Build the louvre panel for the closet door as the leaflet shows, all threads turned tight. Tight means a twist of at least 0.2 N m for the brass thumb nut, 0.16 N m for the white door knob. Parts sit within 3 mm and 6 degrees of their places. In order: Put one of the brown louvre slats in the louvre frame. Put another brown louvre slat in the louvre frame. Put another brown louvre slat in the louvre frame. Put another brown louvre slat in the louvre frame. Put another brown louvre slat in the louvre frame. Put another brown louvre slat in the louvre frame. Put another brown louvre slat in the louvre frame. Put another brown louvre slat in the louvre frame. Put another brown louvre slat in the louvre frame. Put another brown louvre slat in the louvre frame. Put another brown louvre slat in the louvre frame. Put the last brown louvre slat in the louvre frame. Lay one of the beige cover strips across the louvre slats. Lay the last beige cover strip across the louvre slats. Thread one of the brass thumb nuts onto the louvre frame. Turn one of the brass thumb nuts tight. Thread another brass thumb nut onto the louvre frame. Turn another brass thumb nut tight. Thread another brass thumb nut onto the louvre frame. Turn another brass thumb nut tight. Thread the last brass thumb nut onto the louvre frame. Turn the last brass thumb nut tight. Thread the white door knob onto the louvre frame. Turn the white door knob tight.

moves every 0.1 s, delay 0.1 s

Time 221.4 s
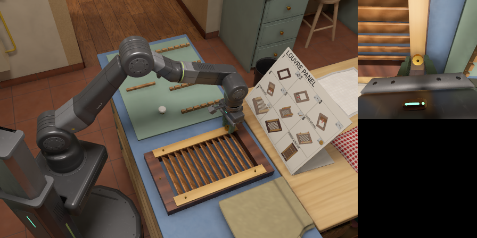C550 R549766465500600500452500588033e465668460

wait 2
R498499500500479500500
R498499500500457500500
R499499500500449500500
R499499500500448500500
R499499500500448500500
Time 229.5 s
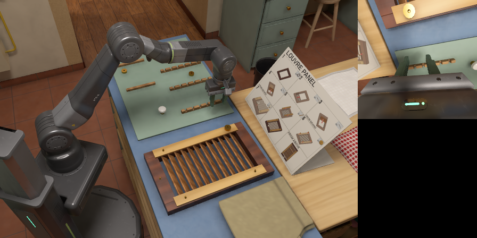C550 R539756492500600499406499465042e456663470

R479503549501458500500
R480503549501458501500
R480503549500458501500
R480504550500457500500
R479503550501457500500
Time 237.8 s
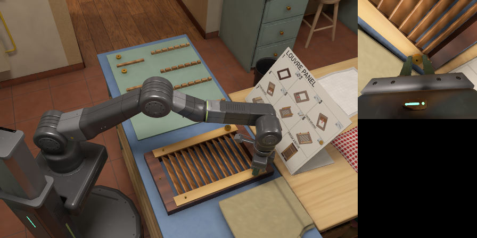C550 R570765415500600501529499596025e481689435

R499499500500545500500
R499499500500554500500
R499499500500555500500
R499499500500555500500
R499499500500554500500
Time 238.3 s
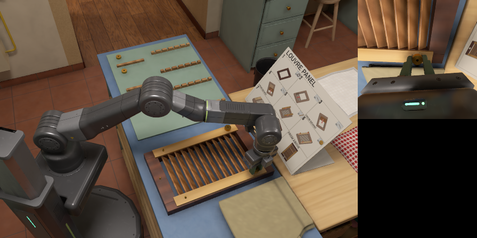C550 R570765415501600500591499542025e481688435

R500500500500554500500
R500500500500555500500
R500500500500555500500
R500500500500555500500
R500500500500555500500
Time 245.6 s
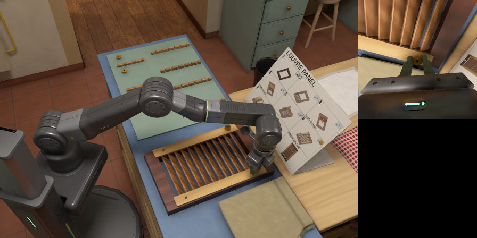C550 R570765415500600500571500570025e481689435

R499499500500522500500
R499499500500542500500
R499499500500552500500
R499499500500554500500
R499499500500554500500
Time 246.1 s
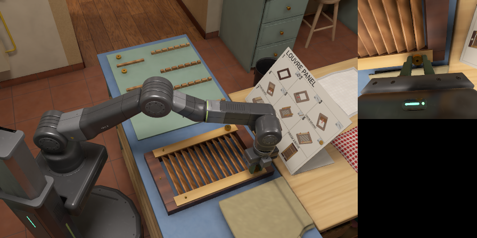C550 R570765415500600500597500525025e481689435

R499499500499553500500
R499499500499553500500
R498499500500554500500
R498499500500554500500
R498499500500554500500
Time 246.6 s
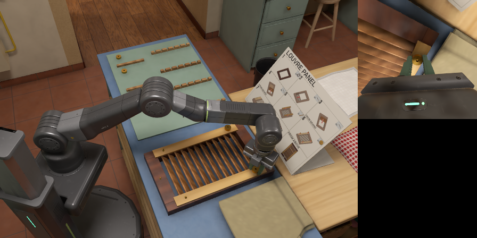C550 R571765415500600500573500432025e481689435

R498499500500554500500
R498499500500553500500
R498499500500553500500
R498499500500554500500
R498499501500554500500
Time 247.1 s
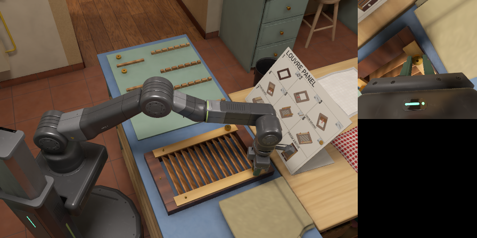C550 R571765415500600500491500400025e481689435

R498499501500554500500
R498499501500553500500
R498499501500553500500
R498499501500554500500
R498499501500554500500
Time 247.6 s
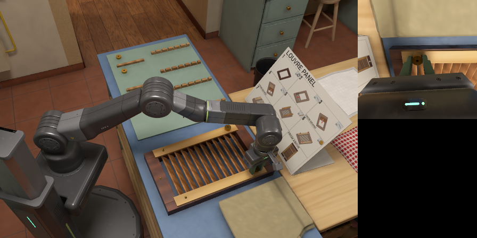C550 R571765415500600500407500463025e481689435

R498499501500554500500
R498499501500553500500
R499499501500553500500
R499499501500554500500
R499499501500554500500
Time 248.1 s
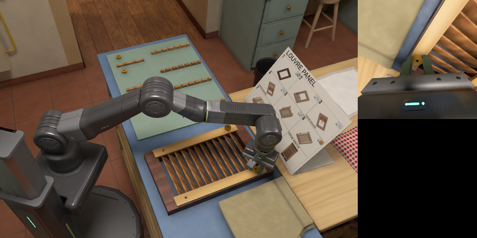C550 R570765415500600500419500559025e481689435

R499499501500550500510
R499499501500534500508
R499499501500517500500
hold
hold
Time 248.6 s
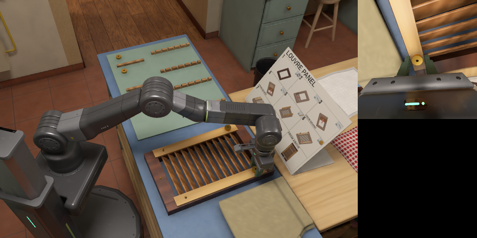C550 R570765415500600500478500597035e481689435

hold
hold
hold
R499499500500478500500
R499499500500455500500
R499500500500447500500
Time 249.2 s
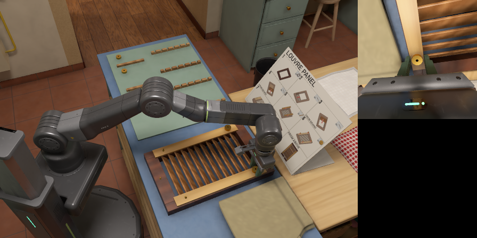C550 R571765415500600500459500591033e481689435

R498500500500447500500
R498499500500446500500
R499499500500446500500
R499499501500446500500
R499499501500446500500
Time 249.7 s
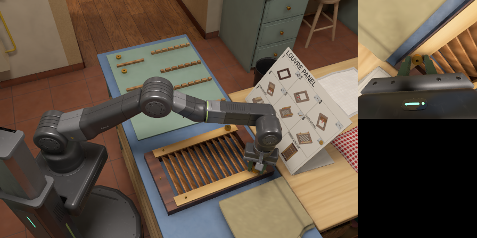C550 R570765415500600500401500513033e481689435

R499499500500447500500
R499499500500447500500
R499500500500446500500
R499499500500446500500
R498499500500446500500
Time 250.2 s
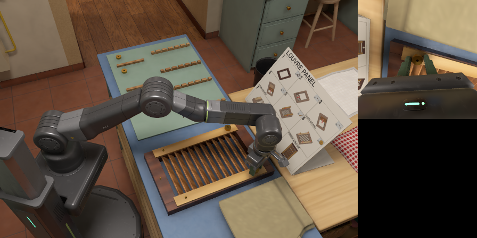C550 R570765415500600500436500423033e481689435

R498499500500446500500
R499499500500447500500
R499499501500447500500
R499500501500446500500
R499499500500446500500
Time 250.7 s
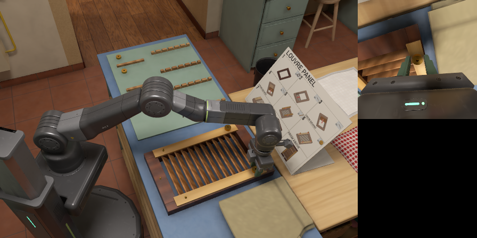C550 R570765415500600500531500405033e481689435

R499499500500447500500
R499499500500447500500
R499499501500446500500
R499499500500446500500
R499500500500446500500
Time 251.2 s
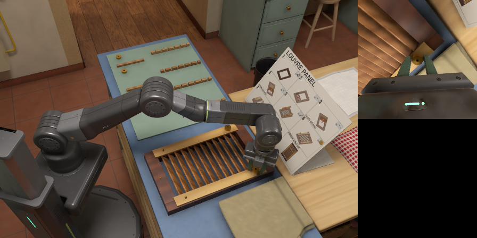C550 R570765415500600500597500475033e481689435

R499500500500446499500
R499499501500446499500
R499498501500450500467
R499499500500466500500
R499500500500484500500
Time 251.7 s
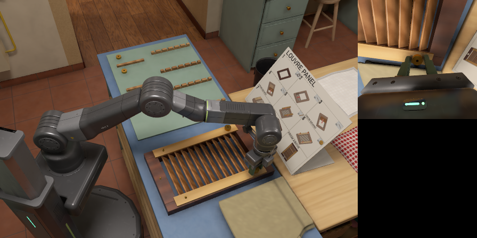C550 R571765415500600500576500565033e481689435

R498499500500495500500
hold
hold
R499499501500500500500
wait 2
R499499500500522500500
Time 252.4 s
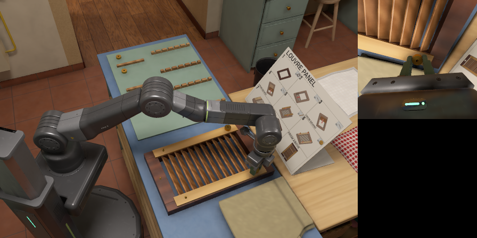C550 R570765415500600500570500571025e481689435

R499499500500545500500
R499499500500553500500
R499499500500553500500
R499499500500554500500
R499499501500554500500
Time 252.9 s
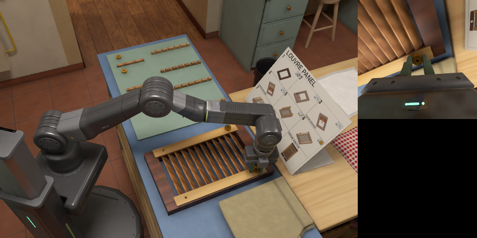C550 R570765415500600500600500496025e481689435

R499499501500554500500
R499499501500553500500
R498499500500553500500
R498499500500554500500
R498499500500554500500
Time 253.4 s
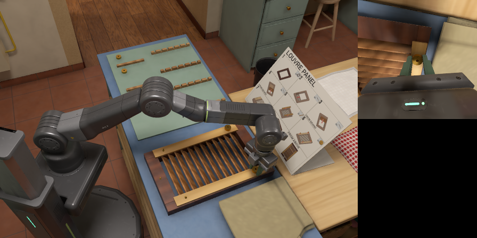C550 R571765415500600500550500413025e481689435

R498499500500554500500
R498499501500554500500
R498499501500554500500
R498499501500553500500
R498499500500553500500
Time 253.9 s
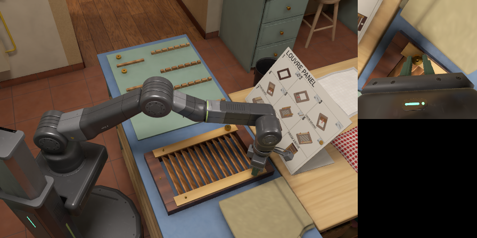C550 R570765415500600500453500412025e481689435

R498499500500554500500
R498499501500554500500
R498499501500554500500
R498499501500554500500
R498499501500554500500
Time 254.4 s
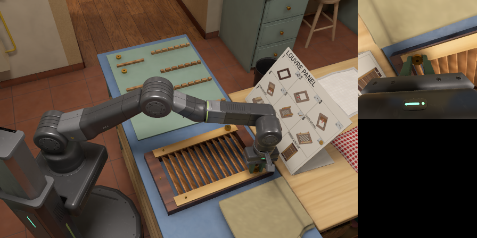C550 R570766415500600500400500493025e481689435

R499499501500554500500
R499499501500554500500
R499499501500553500500
R499499501500553500500
R499499501500551500510
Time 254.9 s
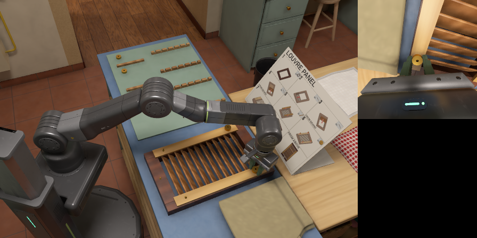C550 R570766415500600500440500580025e481689435

R499499501500535500508
R499499501500516500500
R498499500500505500500
hold
hold
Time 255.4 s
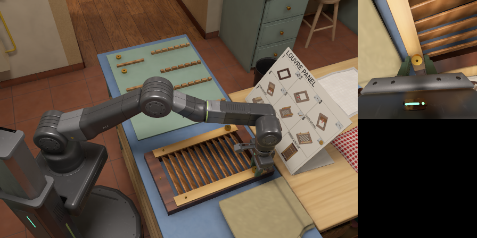C550 R570765415500600500480500598033e481689435

hold
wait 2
R499499500500478500500
R499499500500456500500
R499499501500448500500
R499499501500448500500
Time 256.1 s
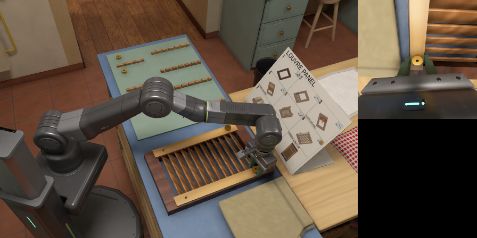C550 R570765415500600500450500587033e481689435

R499499500500448500500
R499500500500447500500
R499500500501447500500
R498499500501447500500
R498499500500448500500
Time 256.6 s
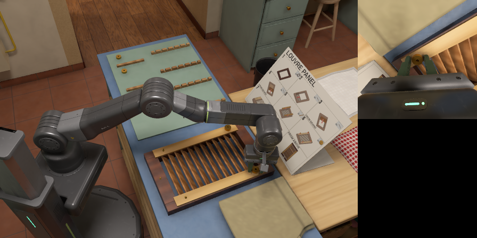C550 R570766415499600500400499506033e481690435

R499499501500448500500
R499499501500447500500
R499499500500447500500
R499499500500448500500
R499500500500448500500
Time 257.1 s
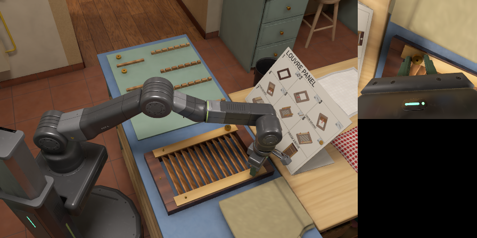C550 R570765415499600500448499414033e481689435

R499499500500447500500
R499499500500447500500
R499499500500448500500
R499499501500448500500
R499499501500447500500
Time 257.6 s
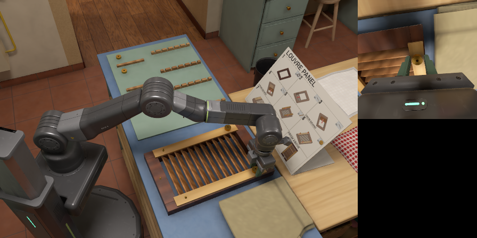C550 R570765415500600499543500410033e481689435

R499499500500447500500
R499499500500448500500
R499499500500448500500
R498500500500447500500
R498500500501450500467
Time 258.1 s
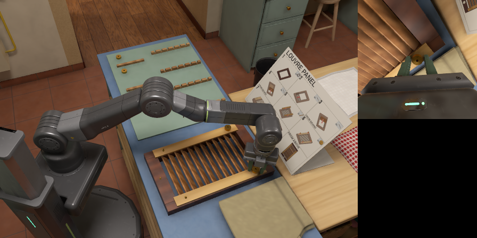C550 R571765415500600499597500476033e481689436

R499499500501466500500
R499499500500484499500
R499499501
R499499501500499500500
hold
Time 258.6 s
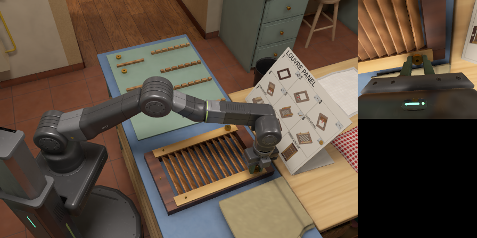C550 R570766415500600500596500528025e481689435

hold
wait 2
R499499501500522500500
R499499501500544500500
R499499501500552500500
R499499501500553500500
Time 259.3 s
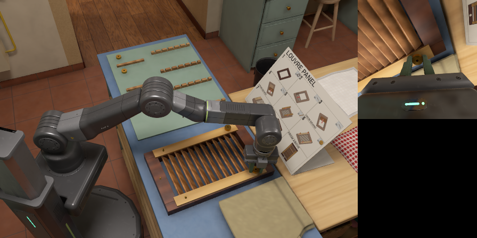C550 R570766415500600500600500497025e481689435

R499499501500553500500
R499499501500552500500
R499499501500552500500
R499499501500553500500
R499499501500553500500
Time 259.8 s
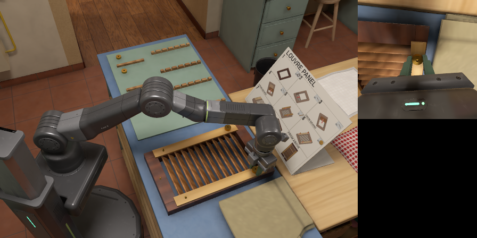C550 R570766415500600500544500410025e481689435

R499499501500553500500
R499499501500553500500
R499499500500552500500
R499499500500552500500
R499499500500553500500
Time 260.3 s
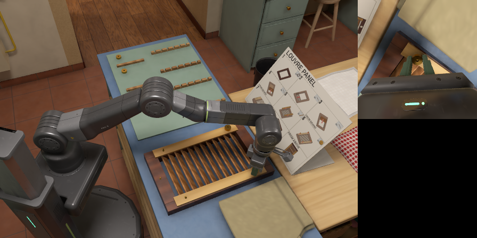C550 R570766415500600500449500414025e481689435

R499499501500553500500
R499499501500553500500
R499499501500553500500
R499499500500553500500
R499499500500552500500
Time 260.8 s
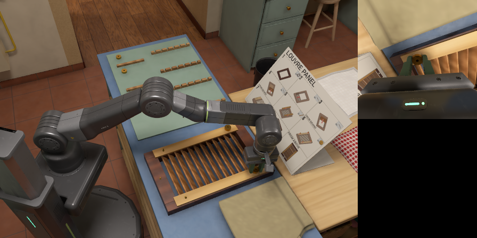C550 R570766415500600500400500496025e481689435

R499499500500552500500
R499499500500553500500
R498499500500553500500
R498499501500553500500
R498499501500549500510
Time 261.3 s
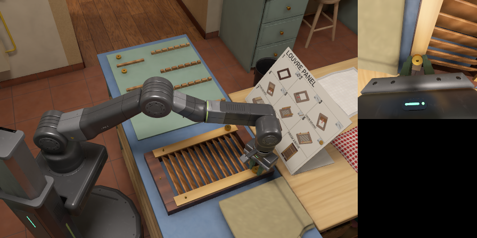C550 R571766415500600500442500581025e481689435

R498499501500533500508
R498499501500516500500
R498499501500506500500
R499499500
hold
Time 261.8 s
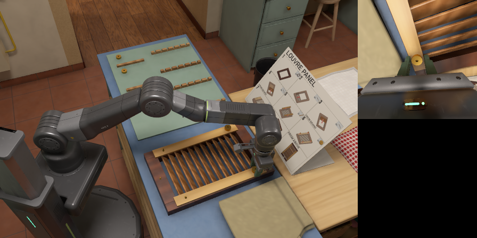C550 R570766415500600500480500598033e481689435

hold
hold
hold
R499499501500478500500
R499499501500455500500
R499499500500447500500
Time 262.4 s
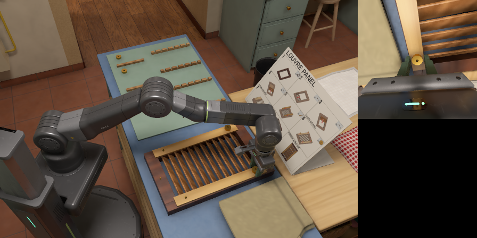C550 R570766415500600500459500591033e481689435

R498499500500447500500
R498499500500447500500
R499499500500447500500
R499499500500447500500
R499500500500447500500
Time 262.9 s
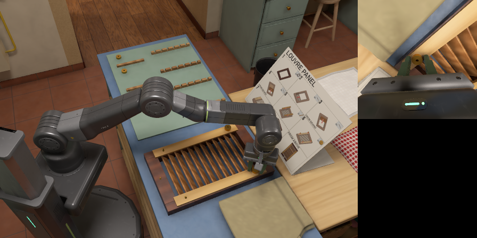C550 R570766415500600500401500515033e481689435

R499499500500447500500
R499499501500447500500
R499499501500447500500
R499499500500447500500
R499499500500447500500
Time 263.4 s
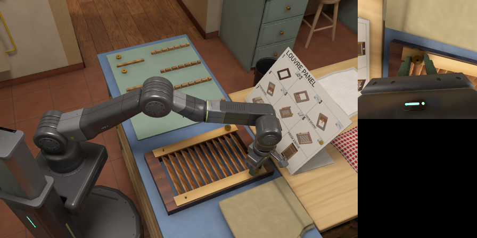C550 R570766415500600500434500425033e481689435

R498500500500447500500
R498500500500447500500
R499499500500447500500
R499499500500447500500
R499499501500447500500
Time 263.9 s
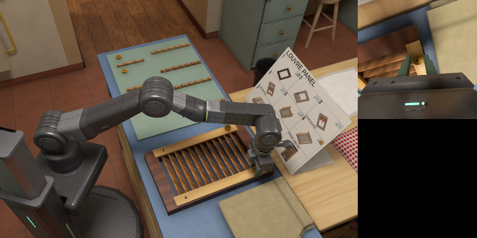C550 R570766415500600500517500402033e481689435

R499499501500447500500
R499499500500447500500
R499499500500447500500
R499499500500447500500
R499499501500447499500
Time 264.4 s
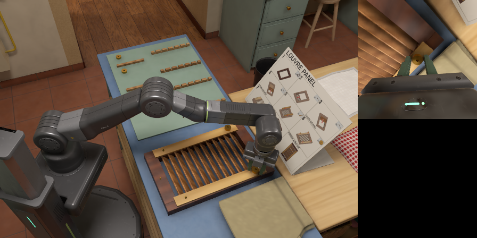C550 R570765415500600500596500471033e481689435

R499500500500447499500
R499499500500447500500
R499499500500450500500
R499499501500465500500
R499499500500482500467
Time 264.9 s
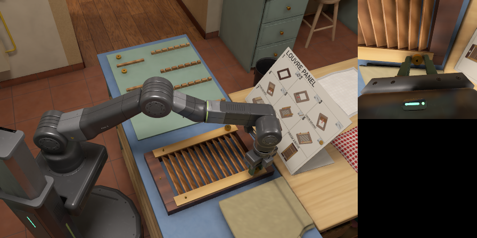C550 R570766415500600500580500560033e481689435

R499499500500492499500
R499500500500496499500
hold
hold
hold
